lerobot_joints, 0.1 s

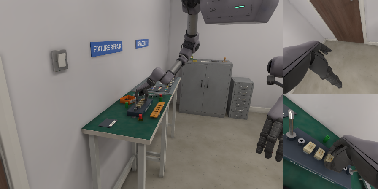R joints -40 21 92 -30 -41 93, 184 -470 48, 1 1 -100, 55 -83 0, 25, tips 15 26 124, 22 66 126, 5 66 125, -12 43 55, -28 40 51. L joints -20 22 121 13 -63 12, 381 348 206, 0 0 -100, -100 0 0, 96, tips 15 12 123, 26 -105 124, 5 -106 125, -16 -106 122, -40 -102 103. Torso joints 680. Base. Camera 924 469 476, -59 -75 -30, -79 62 1
{"right_j1.pos": -40.4, "right_j2.pos": 21.1, "right_j3.pos": 92.5, "right_j4.pos": -29.5, "right_j5.pos": -41.1, "right_j6.pos": 93.3, "right_grip.pos": 26, "right_thumb_x.pos": 15.4, "right_thumb_y.pos": 25.7, "right_thumb_z.pos": 124.1, "right_index_x.pos": 22.1, "right_index_y.pos": 65.6, "right_index_z.pos": 125.6, "right_middle_x.pos": 5.0, "right_middle_y.pos": 65.9, "right_middle_z.pos": 124.9, "right_ring_x.pos": -11.8, "right_ring_y.pos": 43.0, "right_ring_z.pos": 55.4, "right_little_x.pos": -27.7, "right_little_y.pos": 39.9, "right_little_z.pos": 50.7, "left_j1.pos": -19.8, "left_j2.pos": 21.9, "left_j3.pos": 120.9, "left_j4.pos": 13.2, "left_j5.pos": -62.9, "left_j6.pos": 12.4, "left_grip.pos": 100, "left_thumb_x.pos": 15.0, "left_thumb_y.pos": 12.0, "left_thumb_z.pos": 123.1, "left_index_x.pos": 25.9, "left_index_y.pos": -105.4, "left_index_z.pos": 124.4, "left_middle_x.pos": 5.0, "left_middle_y.pos": -106.2, "left_middle_z.pos": 125.3, "left_ring_x.pos": -16.1, "left_ring_y.pos": -106.3, "left_ring_z.pos": 121.7, "left_little_x.pos": -39.7, "left_little_y.pos": -102.0, "left_little_z.pos": 103.2, "t1.pos": 680.0, "forward.pos": 0.0, "left.pos": 0.0, "turn_left.pos": 0.0}

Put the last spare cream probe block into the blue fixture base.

{"right_j1.pos": -40.0, "right_j2.pos": 20.9, "right_j3.pos": 92.2, "right_j4.pos": -29.5, "right_j5.pos": -41.1, "right_j6.pos": 93.1, "right_grip.pos": 10, "right_thumb_x.pos": 17.0, "right_thumb_y.pos": 42.3, "right_thumb_z.pos": 119.2, "right_index_x.pos": 21.2, "right_index_y.pos": 57.2, "right_index_z.pos": 123.2, "right_middle_x.pos": 5.0, "right_middle_y.pos": 59.0, "right_middle_z.pos": 122.7, "right_ring_x.pos": -11.7, "right_ring_y.pos": 43.0, "right_ring_z.pos": 55.3, "right_little_x.pos": -27.5, "right_little_y.pos": 40.0, "right_little_z.pos": 50.7, "left_j1.pos": -19.7, "left_j2.pos": 21.9, "left_j3.pos": 120.9, "left_j4.pos": 13.3, "left_j5.pos": -62.9, "left_j6.pos": 12.4, "left_grip.pos": 100, "left_thumb_x.pos": 15.0, "left_thumb_y.pos": 12.0, "left_thumb_z.pos": 123.1, "left_index_x.pos": 25.9, "left_index_y.pos": -105.4, "left_index_z.pos": 124.4, "left_middle_x.pos": 5.0, "left_middle_y.pos": -106.2, "left_middle_z.pos": 125.3, "left_ring_x.pos": -16.1, "left_ring_y.pos": -106.3, "left_ring_z.pos": 121.7, "left_little_x.pos": -39.7, "left_little_y.pos": -102.0, "left_little_z.pos": 103.2, "t1.pos": 679.9, "forward.pos": -0.2, "left.pos": -0.1, "turn_left.pos": 0.0}
